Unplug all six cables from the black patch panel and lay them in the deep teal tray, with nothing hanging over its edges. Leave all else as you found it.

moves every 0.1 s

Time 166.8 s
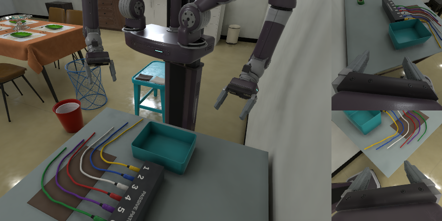C536 R431603444524575439414487451094e431494496 L557607390445561443435510575094e587503426

R499500501 L499499501
B500500502
B500499506
B499498511
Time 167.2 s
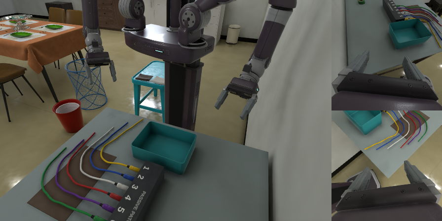C536 R432603443524575439415487450094e431495495 L558607391446561443434510574094e588503426

B498497518
B498496524
B498495530
B498494536
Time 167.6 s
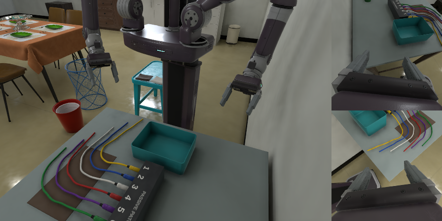C536 R436603439529575441419487443094e431495492 L566607398450561439428510569094e592503434

B497493541
B497492547
B496492552
R500499501 B496491557
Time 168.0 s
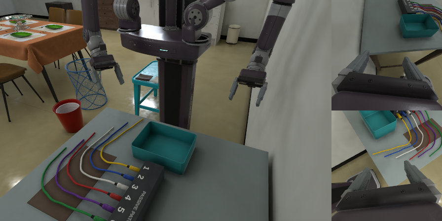C536 R444603434537575446428487432094e432495485 L579607410459561432419510558094e600503449

B496490561
B496489565
B495488569
B495487573
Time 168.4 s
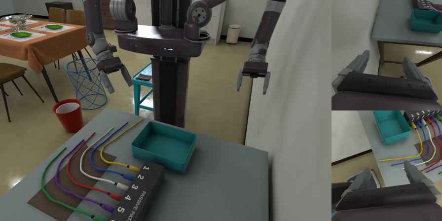C536 R457603428547575454442487420094e435494476 L594607431473561426410510541094e606503472

B495487577
B495487580
B495486582
B494486584
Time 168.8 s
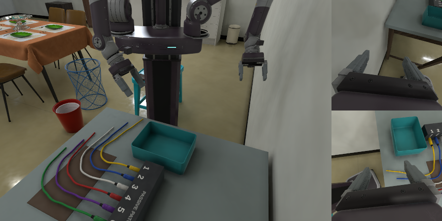C536 R474603424556575466463487408094e441494466 L606607459491561422402510519094e608503502

B494486586
B495486587
B495485588
B494485588
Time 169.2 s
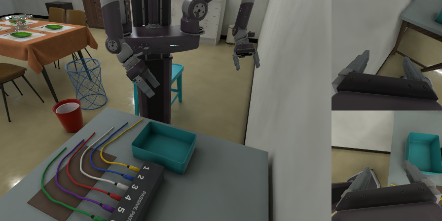C536 R493603424563575482487487402094e450494457 L611607493512561422401510493094e603503534

B494485588
B494485588
B494485587
B495486586
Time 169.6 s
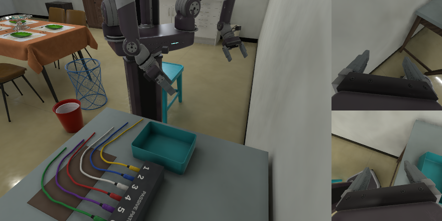C536 R510603430566575498513487402094e461494451 L608607526531561427406510468094e589503564

B495486584
B495486582
B495486579
B495487577
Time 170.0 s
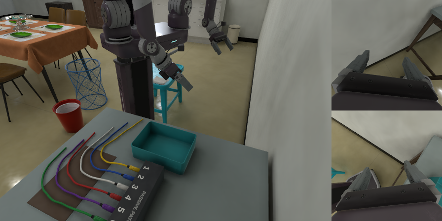C536 R525603439564575514536487408094e473494447 L597607555547561437416510447094e570503588

B495488573
B495489569
B496489565
B496490562
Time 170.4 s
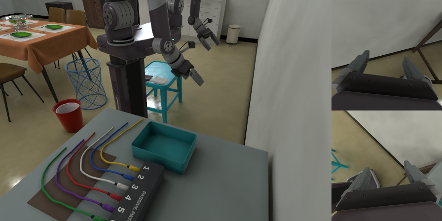C536 R536603449560575526554487417094e483494446 L583607577559561448428510431094e549503604

B496491557
B496491552
B497492547
B497493541
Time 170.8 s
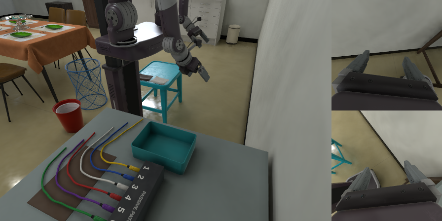C536 R542603458556575535565487426094e491494447 L569607591566561457439510421094e531503613

B497494535
B498495530
B499496524
B499497518
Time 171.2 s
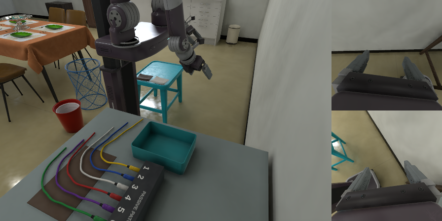C536 R545603463553575540571487431094e495494448 L561607598570561463446510416094e520503617

B499498512
B499499506
hold
hold
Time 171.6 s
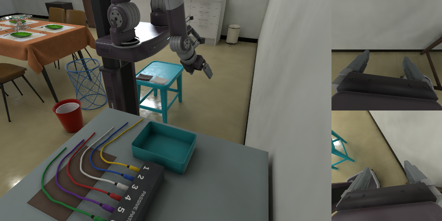C536 R546603464552575540572487432094e496494449 L560607600570561464447510416094e517503618

hold
R495499493497498499460
R490498485494496498460
R484497476491493498460
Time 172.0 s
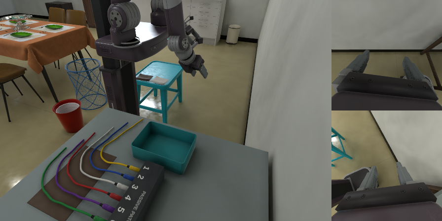C536 R544603461552576539574483435054e494494448 L560607600570561464447510416094e517503618

R480497470488490498470
R478496466486489497500
R476496465486488497500
R475497464485487498500
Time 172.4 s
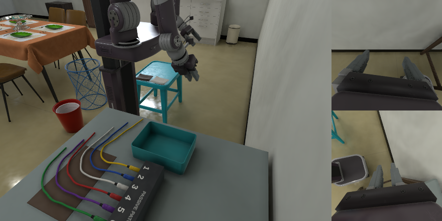C536 R533601446549581531583467454024e487490444 L560607600570561464447510416094e517503618

R475497463485487499500
R475497462485487499500e488491487 Le500500499
R474498462485487499500
R474498462485487500500
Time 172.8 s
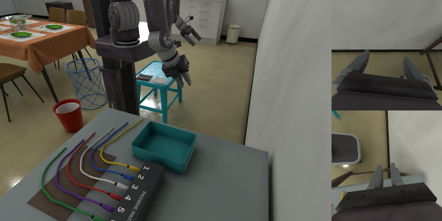C536 R523600430546586522588458479024e480487439 L560607599570561464447510416094e517503618

R474498461485487500500
R473498461486487501500
R472499461486486501500
R472499461486486502500
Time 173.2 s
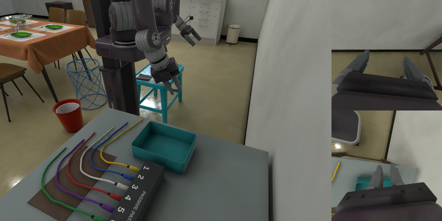C536 R511599414543589512590456505024e474486435 L560607599570561464447510416094e517503618

R472499461486486502500
R472500460486486503500
R471501460486486503500
R471501460487486503500
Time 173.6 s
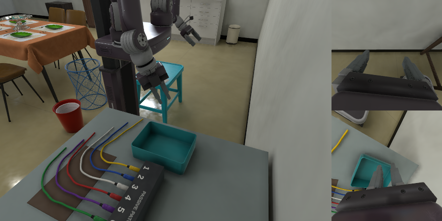C536 R499599398539592503587462531024e468487431 L560607599570561464447510416094e517503618

R471502461487486504500
R472503462487486504500
R475504463487485505500
R477505465487485505500
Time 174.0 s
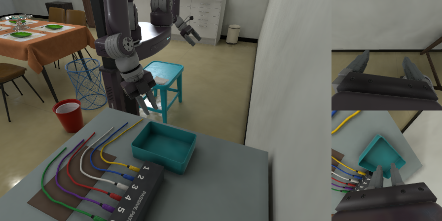C536 R488600383534594494580475555024e464490427 L560607599570561464447510416094e517503618

R478507466487486505500
R479508468487486506500
R481508469488486506500
R483509470488485507500
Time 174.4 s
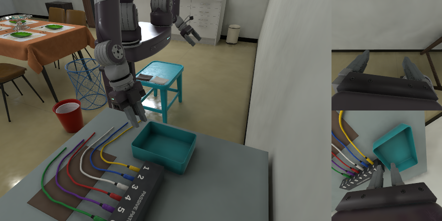C536 R479603370529594484567492573024e461494422 L560607599570561464447510416094e517503618

R485511472488485507500
R486512473488486507500
R488511474489486507500
R490511478490487507500
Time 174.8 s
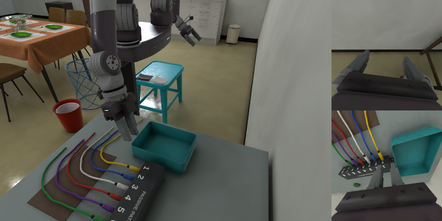C536 R474608359524594475550510586024e459501418 L560607599570561464447510416094e517503618

R492510482492489507500
R494508486493492505500
R496505490495494503500
R498503496497497502500
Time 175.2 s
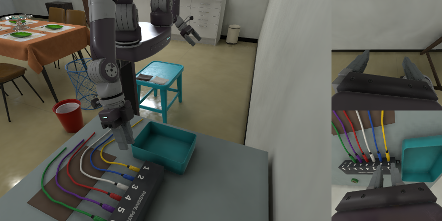C536 R471611354521593470539520590024e459506416 L560607599570561464447510416094e517503618

hold
hold
hold
R500501500 L500500500
R500505499e500504498 L500505500e500505501
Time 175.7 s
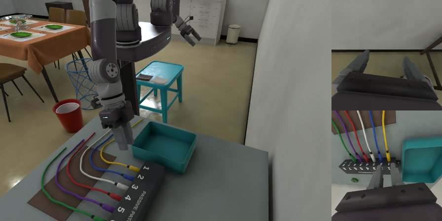C536 R471612354521593469539521590024e459506417 L560607599570561464447510416094e517503618

R500513499e500511497 L500513500e500514501
R500520500e500519498 L500520499e501520502
R500521500e500520500 L500520499e501520502
R500517500e500517500 L500517500e500517501
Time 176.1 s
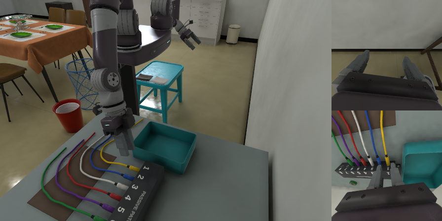C536 R471619354521593470539521590024e459513416 L560615599570561464447510416094e518510619

R500513500e500514501 L500514500e500514499
R500507500e500509502 L500507500e498509496
Re500505502 Le498502496
hold
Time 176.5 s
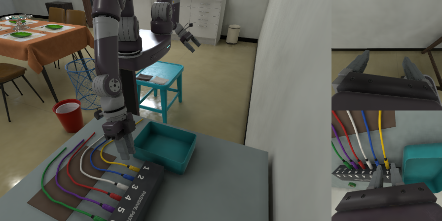C536 R471623354521593469539521590024e459517416 L560618599570561464447510416094e517514618

hold
hold
R504506496
R508512492 L500500500
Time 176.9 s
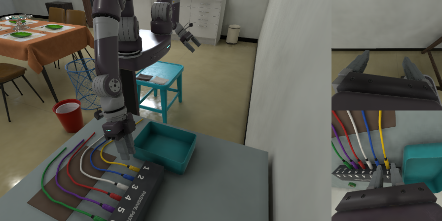C536 R472623353521593469539521590024e459517416 L560618599570561464447510416094e517514618

R508516491500499500500
R506518492
R505517493
R504516495500500500500
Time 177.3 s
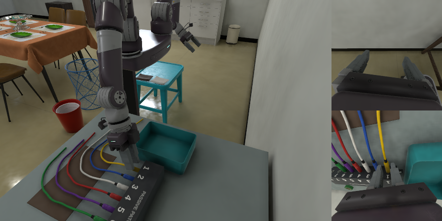C536 R475631350521593470538520590024e461524411 L560618599570561464447510416094e517514618

R503514496
R503512496
R502507497
hold
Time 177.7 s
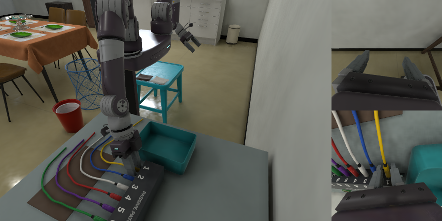C536 R476636348521593470538520590024e462529409 L560618599570561464447510416094e517514618

hold
hold
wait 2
R500500500500500500476
hold
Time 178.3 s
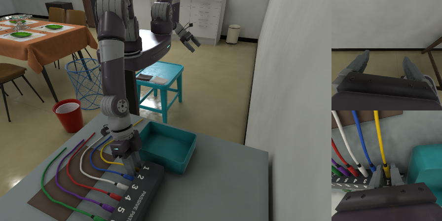C536 R476636348521593470538520590022e462529409 L560618599570561464447510416094e517514618

hold
R499499500
R497499501
R492499503
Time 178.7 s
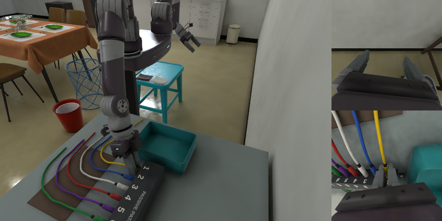C536 R476636348521593470538520590012e462529409 L560618599570561464447510416094e517514618

R486499505
R481499508
R478496509
R477492510
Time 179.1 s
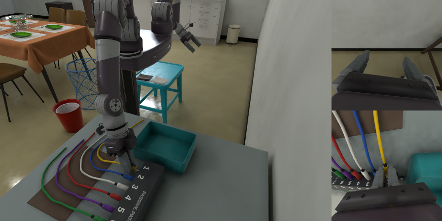C536 R470636351521593470538520590013e458528412 L560618599570561464447510416094e517514618

R482481507
R487470506
R491458504
R494450502500500500500
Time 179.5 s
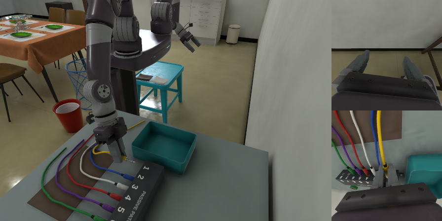C536 R464624353521593469539521590012e455519417 L560618599570561464447510416094e517514618

R496446501500500500500
R499444498499500500500
R503444495499501500500
R507445492499501500500
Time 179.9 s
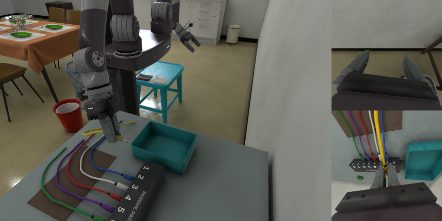C536 R463601353521592467539523589012e456504425 L560618599570561464447510416094e517514618

R510446490498501500500
R513446488498501500500
R515447486497501500500
R518449484497501499500
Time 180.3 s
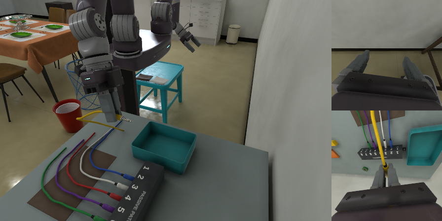C536 R468578349520591463541526587012e458494431 L560618599570561464447510416094e517514618

R523451482496501499500
R528455479495501499500
R533463476495501499500
R537472473495502499500
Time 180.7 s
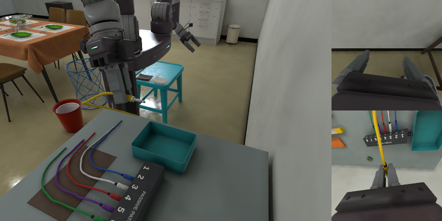C536 R480560340520588458543531585012e462491430 L560618599570561464447510416094e517514618

R539480473494502499500
R539488475494502499500
R535495478494501499500
R529499481495501500500
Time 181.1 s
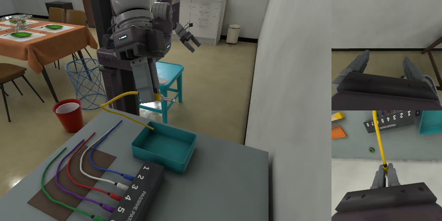C536 R495554330519585451545537581012e469493424 L560618599570561464447510416094e517514618

R523501485496501500500
R517502489
R510502493498500499500
R504501497
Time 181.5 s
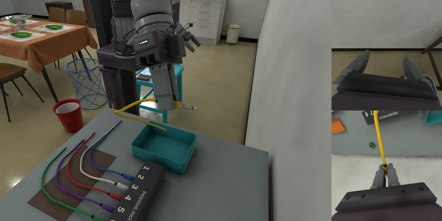C536 R503554325518583447546540579012e473496420 L560618599570561464447510416094e517514618

hold
hold
hold
hold
